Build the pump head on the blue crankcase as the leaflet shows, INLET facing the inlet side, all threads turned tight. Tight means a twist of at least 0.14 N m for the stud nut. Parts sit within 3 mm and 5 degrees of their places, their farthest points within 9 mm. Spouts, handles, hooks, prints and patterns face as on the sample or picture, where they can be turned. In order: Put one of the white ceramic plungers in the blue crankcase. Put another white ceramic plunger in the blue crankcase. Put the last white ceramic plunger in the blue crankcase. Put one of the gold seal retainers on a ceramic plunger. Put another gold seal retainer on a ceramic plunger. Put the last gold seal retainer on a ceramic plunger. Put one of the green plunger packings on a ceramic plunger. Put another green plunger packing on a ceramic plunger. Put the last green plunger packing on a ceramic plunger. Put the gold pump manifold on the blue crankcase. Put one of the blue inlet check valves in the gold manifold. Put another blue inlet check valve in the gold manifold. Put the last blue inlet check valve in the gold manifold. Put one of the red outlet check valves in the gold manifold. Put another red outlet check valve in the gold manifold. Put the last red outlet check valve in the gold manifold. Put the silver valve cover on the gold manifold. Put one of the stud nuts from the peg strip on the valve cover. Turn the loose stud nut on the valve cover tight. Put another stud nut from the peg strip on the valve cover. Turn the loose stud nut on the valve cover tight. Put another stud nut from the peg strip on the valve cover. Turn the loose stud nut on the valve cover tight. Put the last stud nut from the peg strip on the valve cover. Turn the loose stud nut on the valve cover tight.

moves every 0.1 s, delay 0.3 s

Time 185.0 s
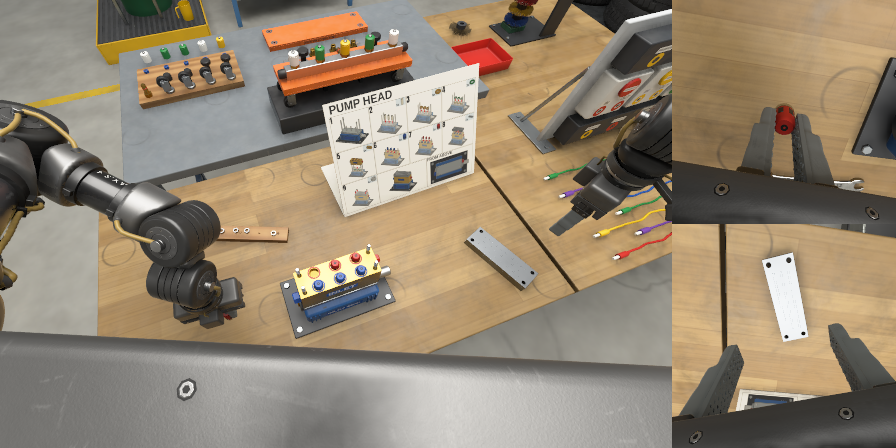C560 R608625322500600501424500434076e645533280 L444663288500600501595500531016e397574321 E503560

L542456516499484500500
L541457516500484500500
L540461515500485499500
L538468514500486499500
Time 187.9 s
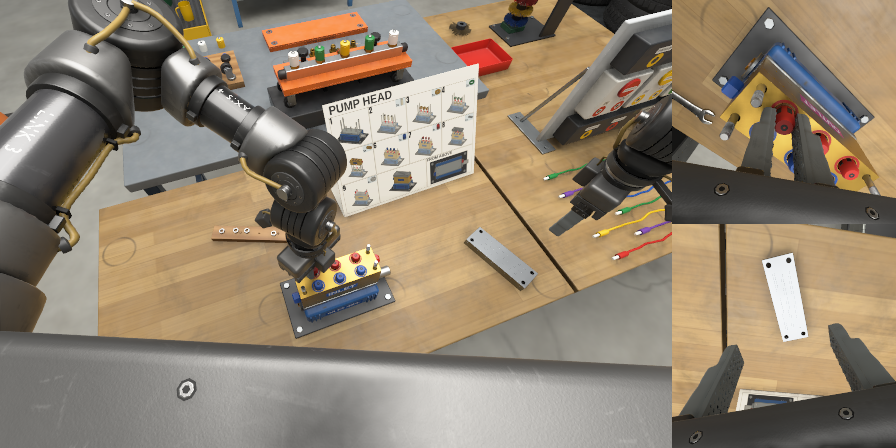C560 R608625322500600501424500434076e645533280 L487648305500600500564500577016e442551333 E503560

L500511500
L499511500
L499510500
L500500500
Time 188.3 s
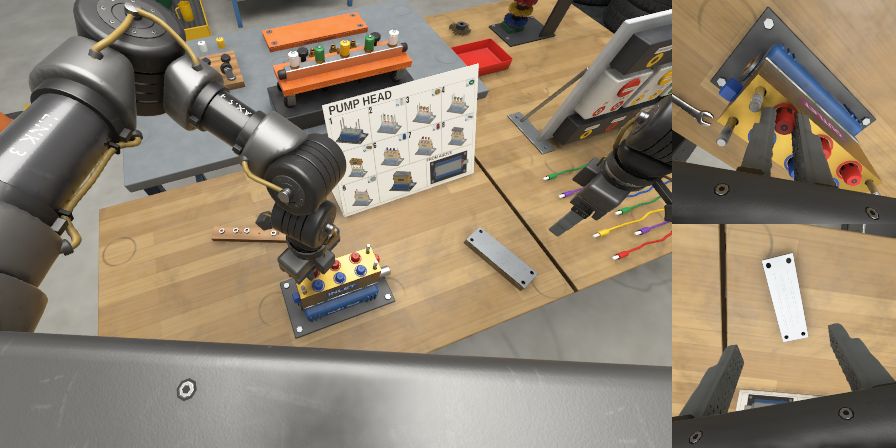C560 R608626322500600501424500434076e645533280 L487650305500600500564500577016e442552332 E503560

hold
hold
hold
hold
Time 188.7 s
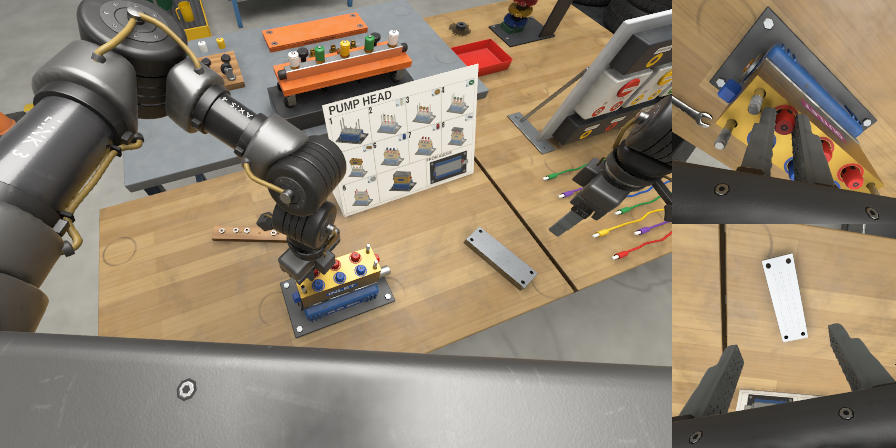C560 R608626322500600501424500434076e645533280 L487650305500600500564500577016e441553333 E503560

hold
R500507500 L499500500500500500510
R500515500 L499499500500500500507
R500527500 L499495500
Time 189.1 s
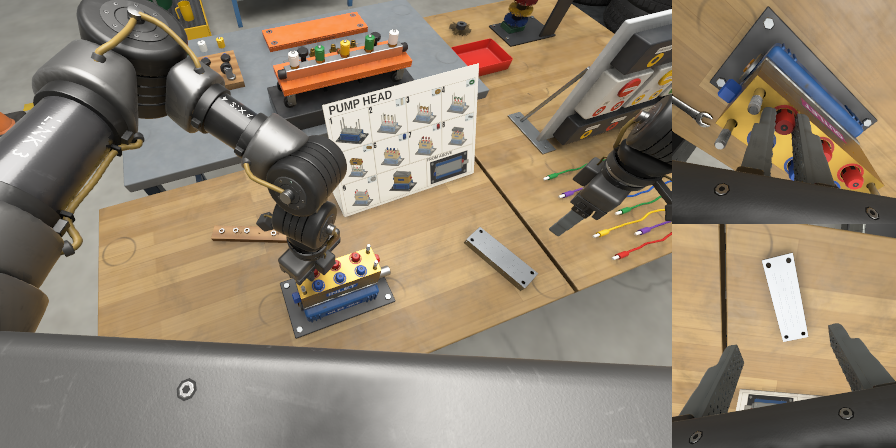C560 R608625322500600501424500434076e645533280 L488650305500600500564500577016e442553332 E503560

R499538500 L500489500
R499551500 L500479500
R500559500 L500471500
R500560500 L496470501
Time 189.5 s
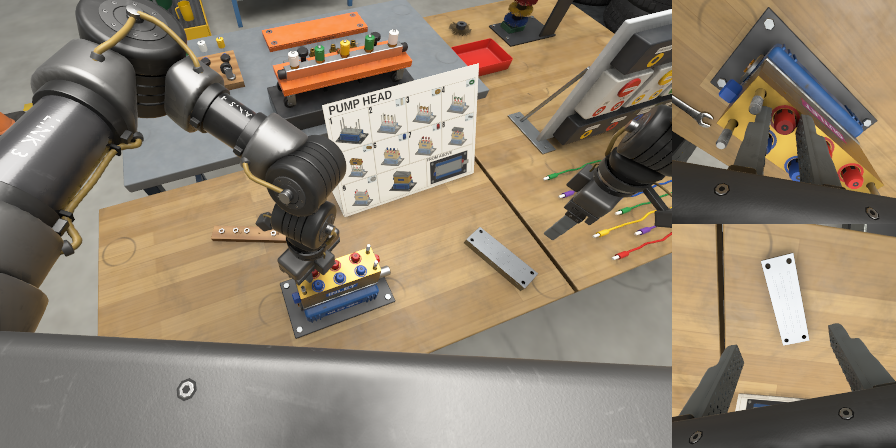C560 R608631322500600500425500434076e644536281 L487649305500600500564500577023e441552332 E503560

R500556499 L489474502
R500548500 L475478504
R499539500500501500500 L462482506
R499529500 L450486508e447482495
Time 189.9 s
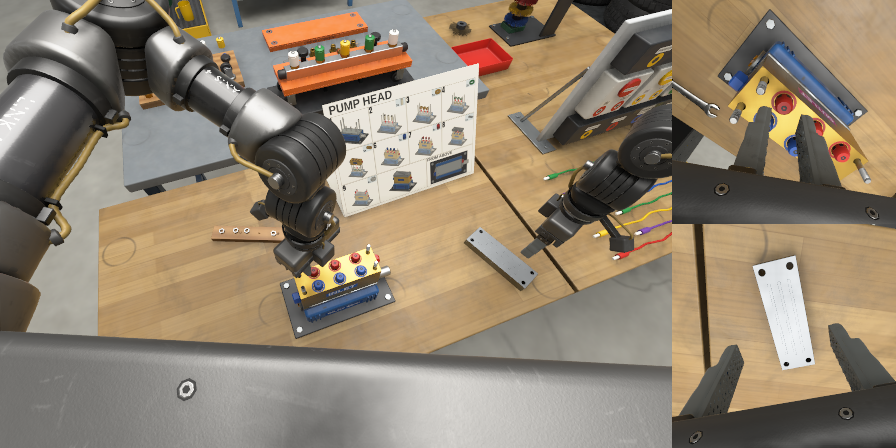C560 R607654322500600500425500434076e641549286 L487639305500600500564500577023e440544332 E503560

R499518500 L444490509e438487491
R500509500 L440494510e430492486
L440498510
L441501510
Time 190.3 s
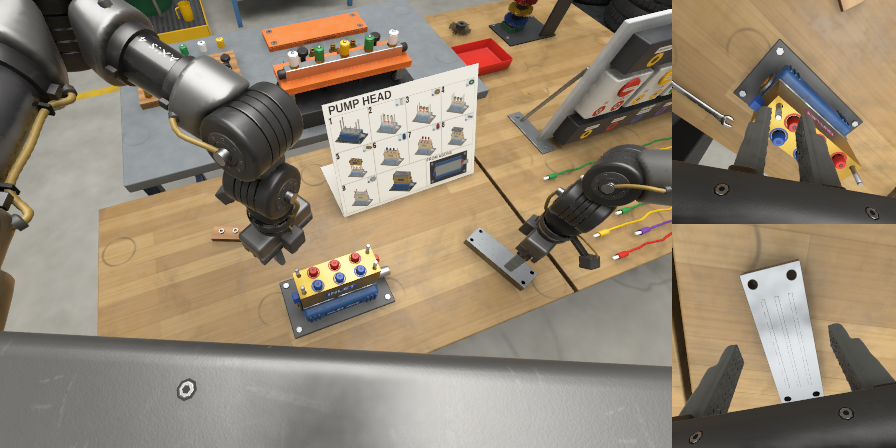C560 R607671322500600500424500435076e638559289 L473632307500600500564500577023e425536332 E503560

L441504510
L441507510
L443509509
L449512508e454508465
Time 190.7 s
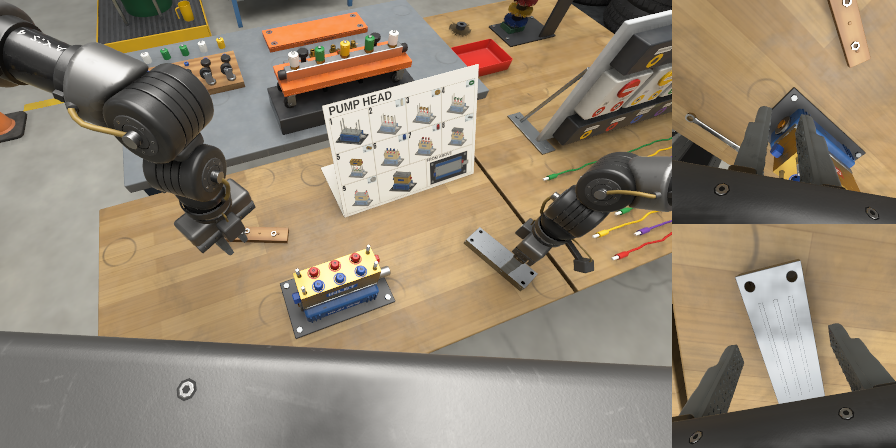C560 R607674322500600500424500435076e638561290 L449630311500600500564500577023e396535324 E503560

L456514507
L465516507
L473518505
L482517503
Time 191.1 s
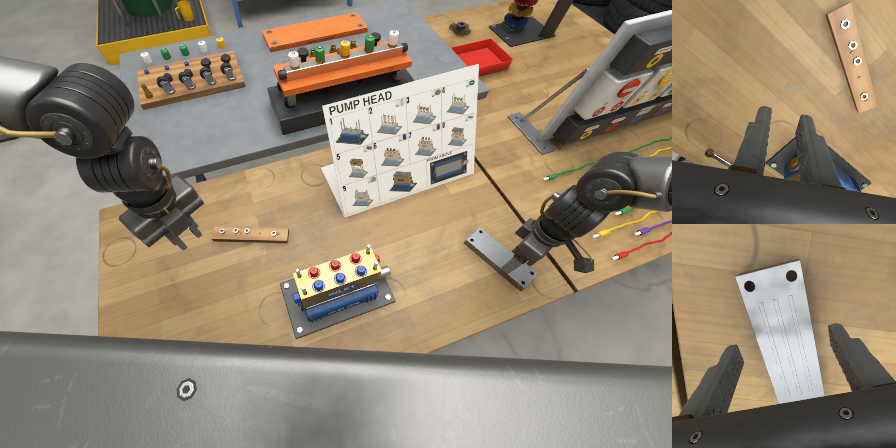C560 R608674322500600500424500435076e638561289 L426634315500600500564500577023e372539309 E503560

L491513501
L497507501
hold
L501500500
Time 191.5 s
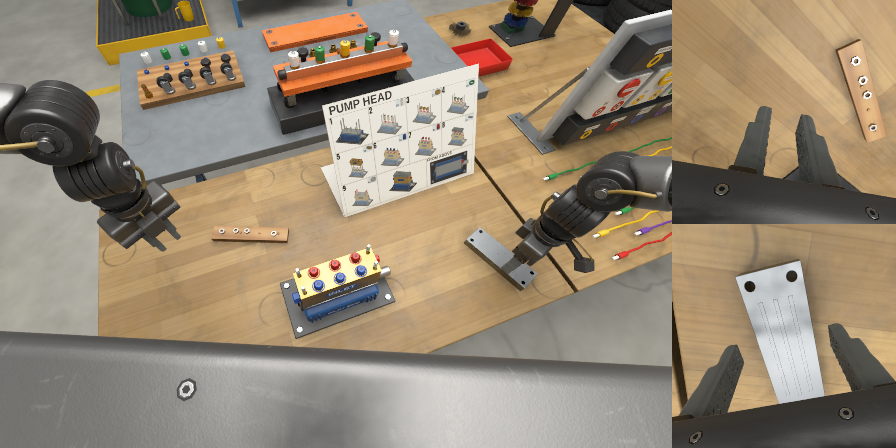C560 R607673322500600500424500435076e638561289 L414641317500600500564500577023e363543301 E503560

hold
hold
R500503500
R500508500
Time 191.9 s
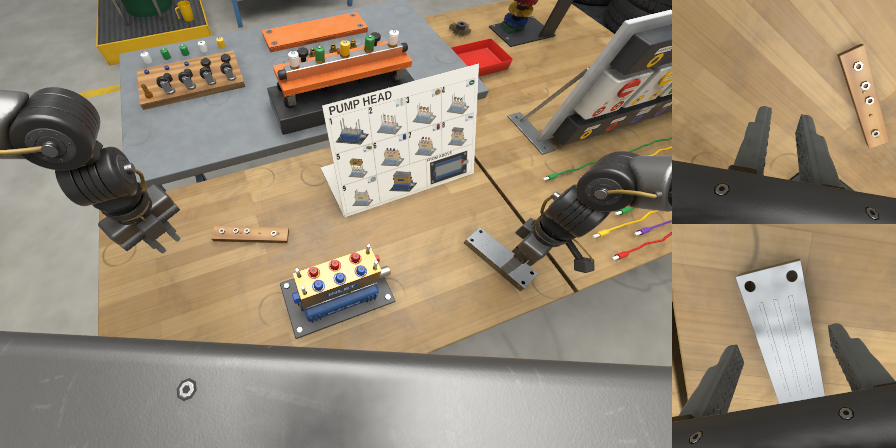C560 R607674322500600500424500435076e638561289 L413643317500600500564500577023e363544300 E503560

R500514500
R500519500501500500500
R500520500
R500517500
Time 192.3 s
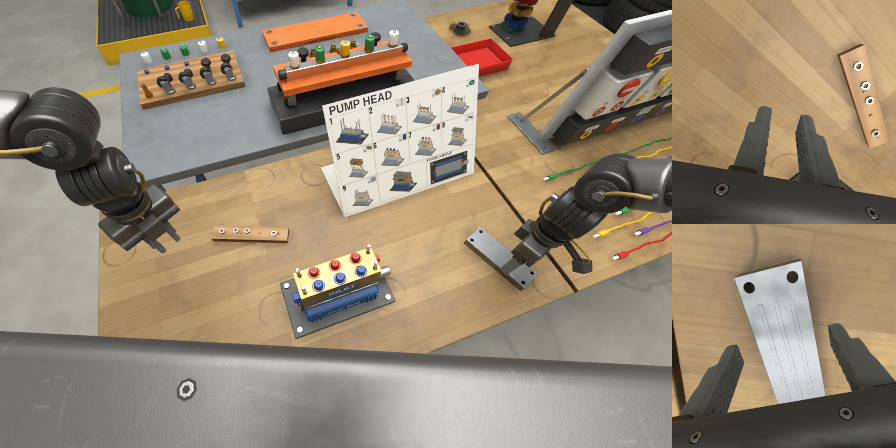C560 R608676322500600500424500435076e637562290 L413643317500600500564500577023e363544301 E503560

R500513501
R499509500500499500500
R500505500
hold
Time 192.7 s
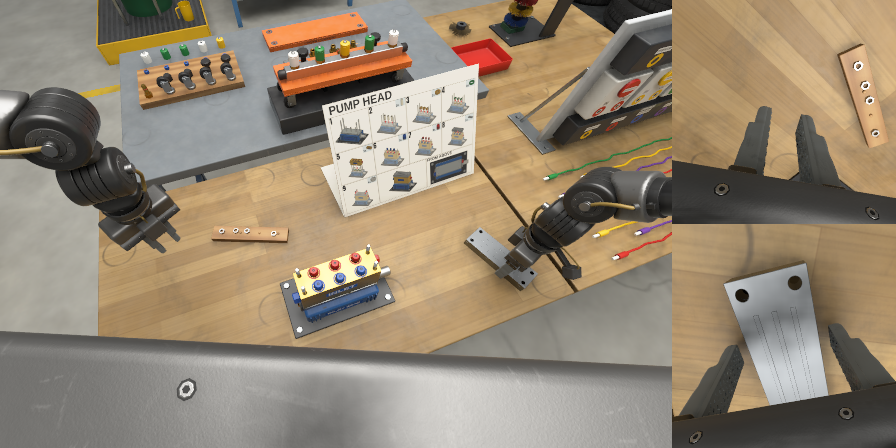C560 R607683323500600501424500435076e635567291 L413643317500600500564500577023e363544301 E503560

hold
hold
R500499500500500500460
R500499500500500500460
R500500500500500500460
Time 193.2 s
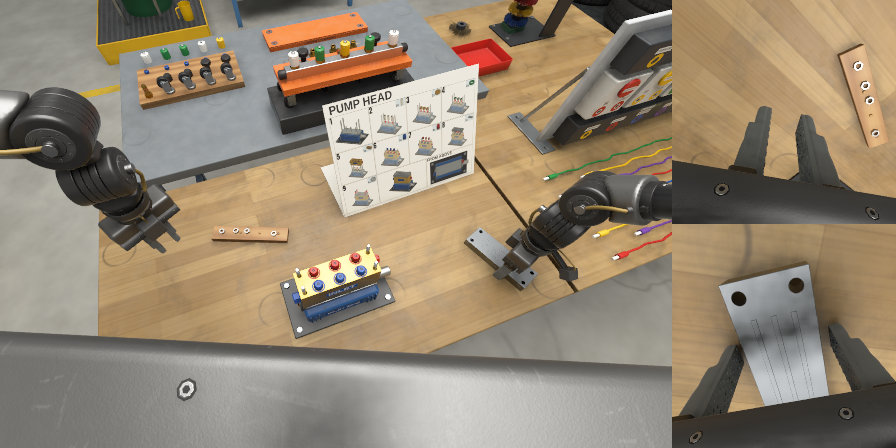C560 R607685323500600501425500434076e634569291 L413643317500600500564500577023e363544301 E503560

R500500499500500500460
R500500500500500500460
R500500500500500500490
R500500500500500500490
R500500500500500500490
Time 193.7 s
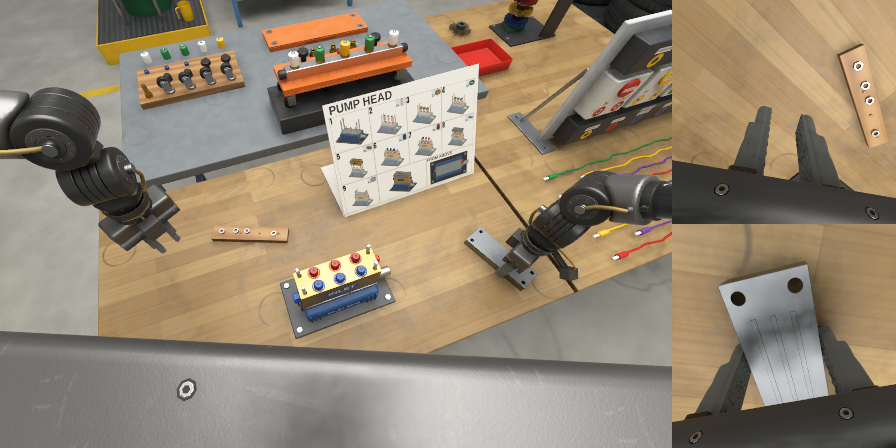C560 R607685323500600501425500434058e635569291 L413643317500600500564500577023e363544301 E503560

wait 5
R500494500
R500487500
R497474500
R494463499500498500500
R486453498500495500500e508472498
R478450497501493500500e504470502
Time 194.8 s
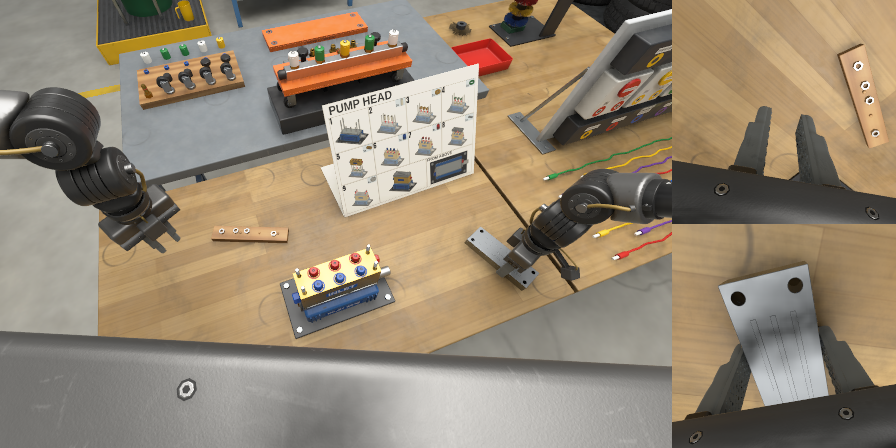C560 R607683322500600500425500434058e635568290 L413643317500600500564500577023e363544300 E503560

R470452496501491500500
R465457495500488500500
R459461494499486501500
R456465493500485501500
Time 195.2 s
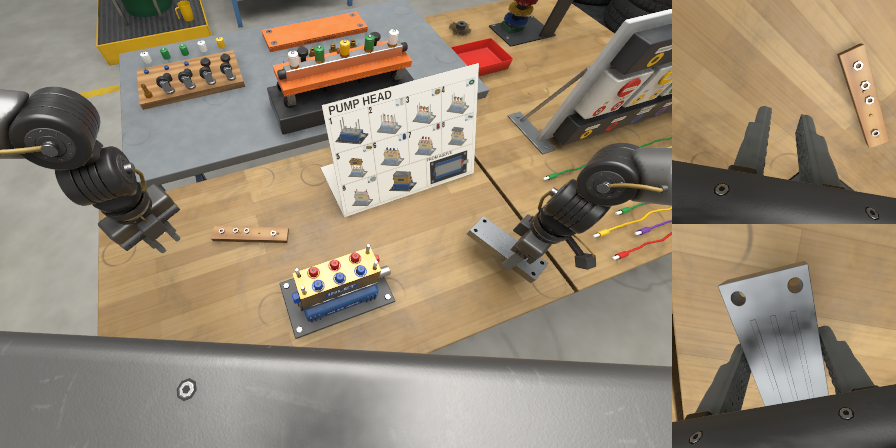C560 R602666322501600501428501430058e638557290 L413642317500600500564500577023e363544301 E503560

R452468492500484500500e476483526
R451472493500484500500e470483529
R449474493500483500500e465482531
R449477492500483501500e463483529
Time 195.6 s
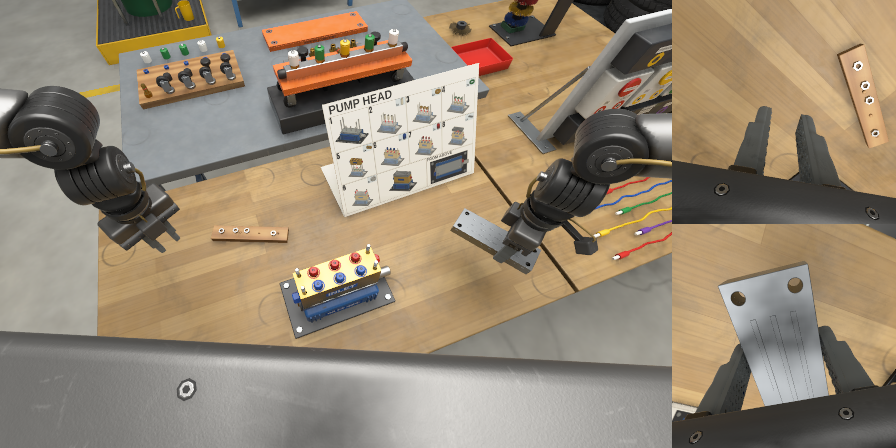C560 R587650319500600501442501418058e634549296 L413642317500600500564500577023e363544300 E503560

R448480491500482501500
R447482491500482501500
R447484491500482500500
R446486492500482500500
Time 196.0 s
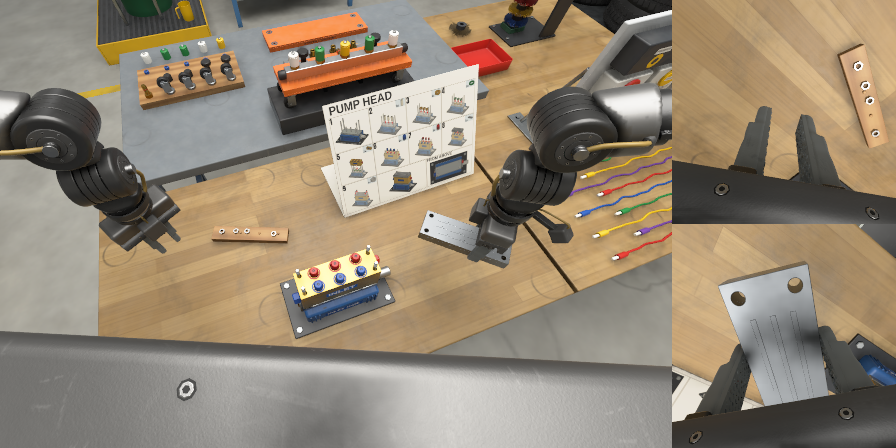C560 R567641316501600501463501407058e620543308 L413643317500600500564500577023e363545300 E503560

R445488492500482500500
R446490492500482501500e445493516
R445493491500481501500e443494513
R446496491500481501500e442497509
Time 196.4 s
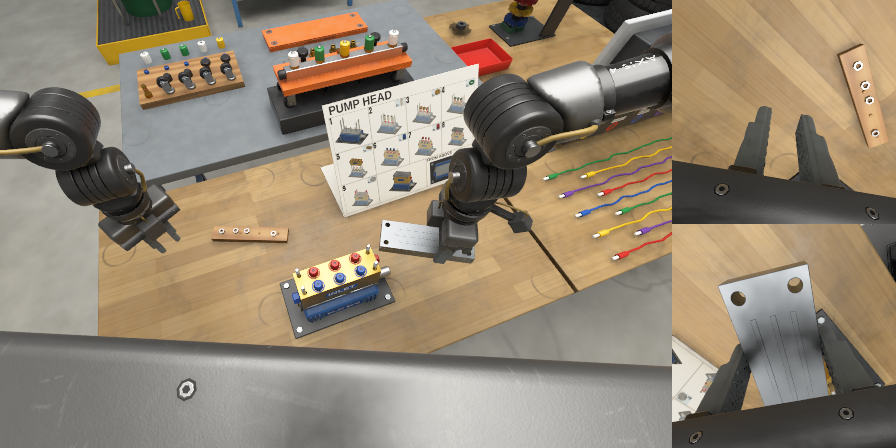C560 R545634313501600501488501401058e599539319 L413643317500600500564500577023e363544300 E503560

R450500492500484501500e449502506
R457504493500486501500e457504503
R464509494500487501500
R471512496500490501500
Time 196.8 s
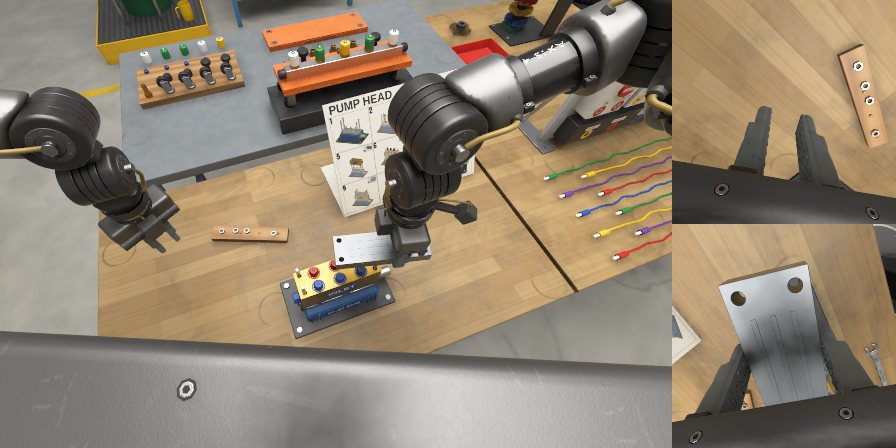C560 R523632309501600501515501401058e575537325 L413643317500600500564500577023e363544300 E503560

R481513497500494500500
R492511499500497500500
R498506499
hold
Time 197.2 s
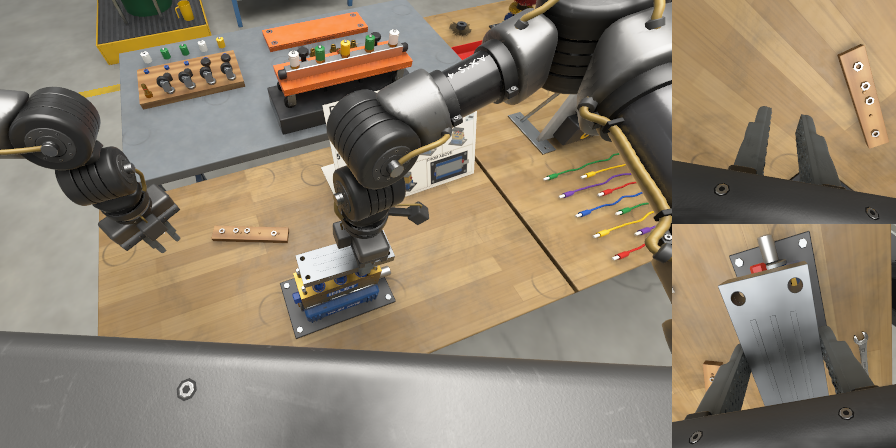C560 R508636307500600501532500405058e559540326 L413643317500600500564500577023e363544300 E503560

hold
R500498500500500501500
hold
hold
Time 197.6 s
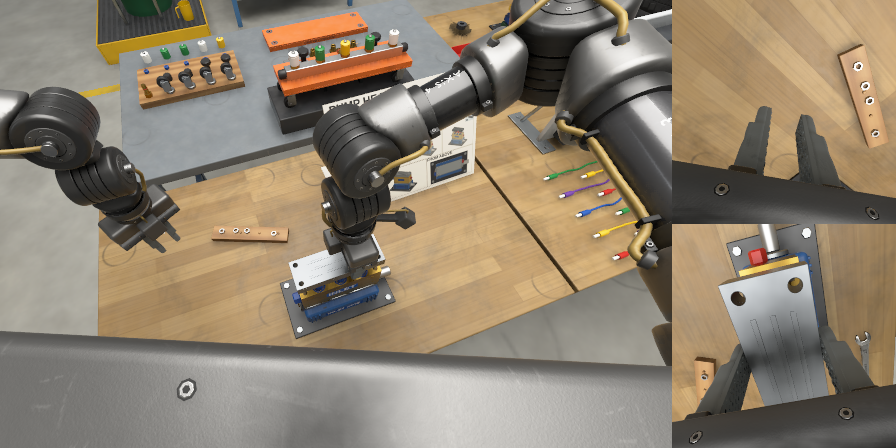C560 R505639307501600501535500406058e556543326 L413643317500600500564500577023e363544300 E503560

R500500500
R501502501499500501500
R501503501
R501504501
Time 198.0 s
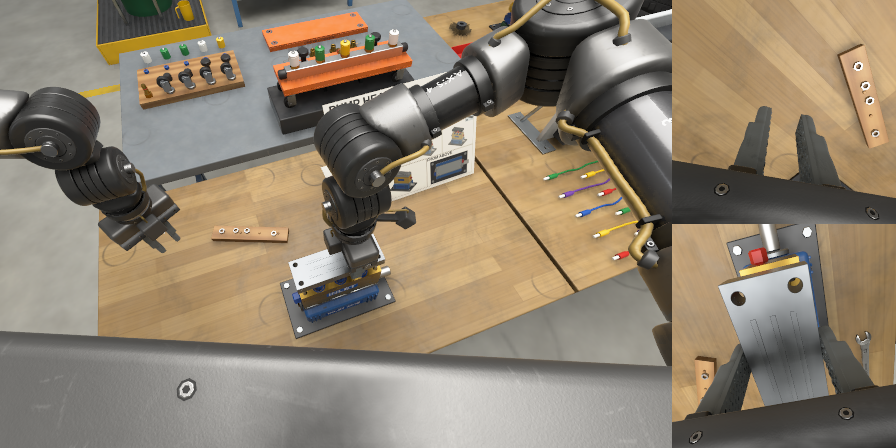C560 R505639307500600501535501406058e556543326 L413643317500600500564500577023e363544300 E503560

R500504500
R500505499
R499504499
R500504499
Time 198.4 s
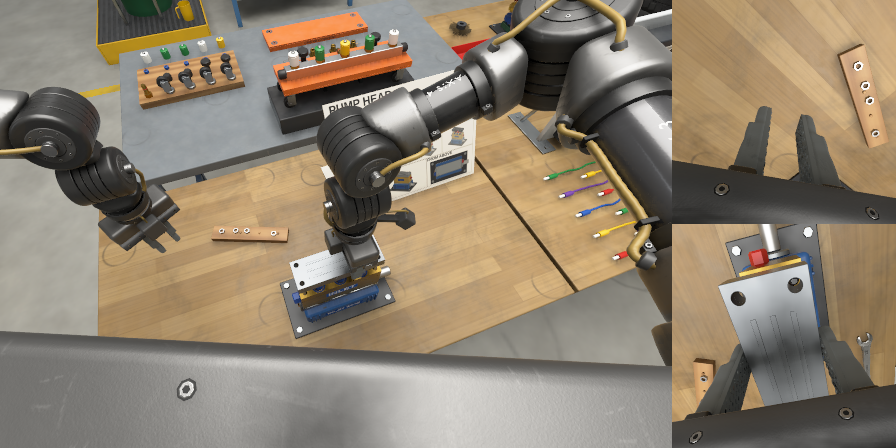C560 R505641307500600500535500406058e557545326 L413643317500600500564500577023e363544300 E503560

R500504500
R500505500
R500504500
R500504499
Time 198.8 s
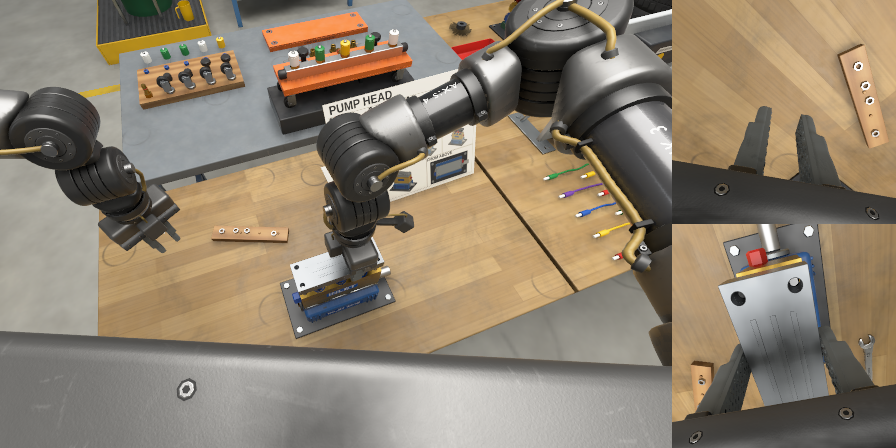C560 R506644307500600500535500406058e557547326 L413643317500600500564500577023e363544300 E503560

R500504499
R500505499
R500505500
R500504500
